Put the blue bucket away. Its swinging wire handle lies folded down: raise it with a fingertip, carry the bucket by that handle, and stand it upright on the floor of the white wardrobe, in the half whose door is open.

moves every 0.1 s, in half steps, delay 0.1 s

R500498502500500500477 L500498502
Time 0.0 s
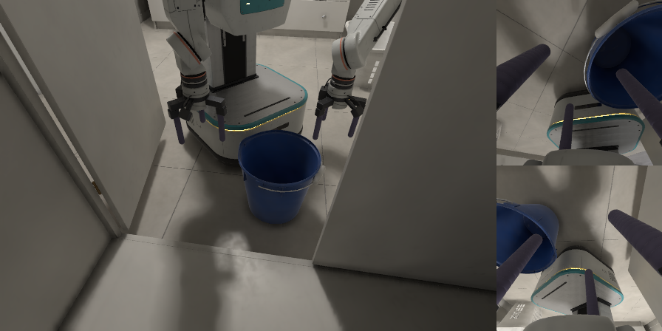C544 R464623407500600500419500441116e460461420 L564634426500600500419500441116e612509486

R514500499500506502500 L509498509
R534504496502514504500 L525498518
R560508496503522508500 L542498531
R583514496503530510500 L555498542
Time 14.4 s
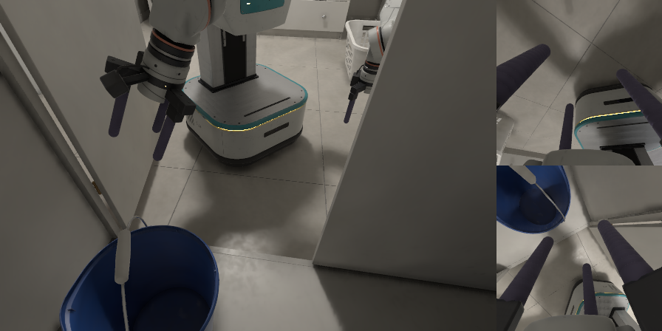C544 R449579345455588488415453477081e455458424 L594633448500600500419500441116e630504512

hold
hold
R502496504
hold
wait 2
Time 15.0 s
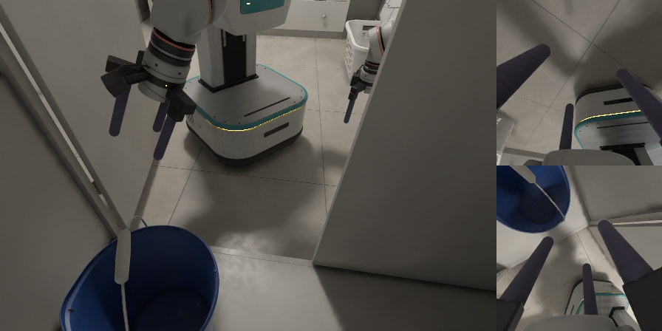C544 R449579345455588488415453477081e455457424 L594633448500600500419500441116e630504512

hold
hold
hold
hold
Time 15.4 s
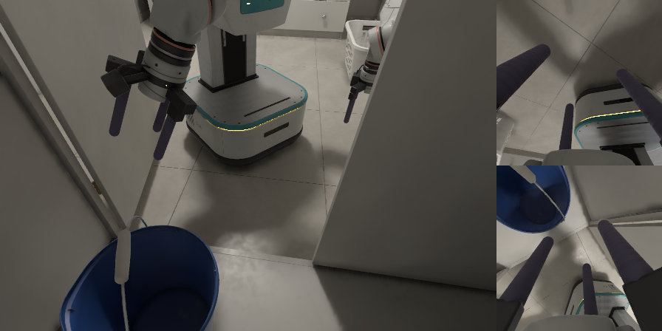C544 R449579345455588488415453477081e455457424 L594633448500600500419500441116e630504512

hold
hold
hold
hold
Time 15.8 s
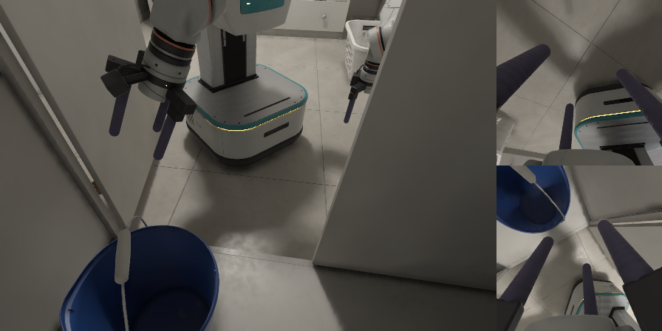C544 R449579345455588488415453477081e455457424 L594633448500600500419500441116e630504512

done
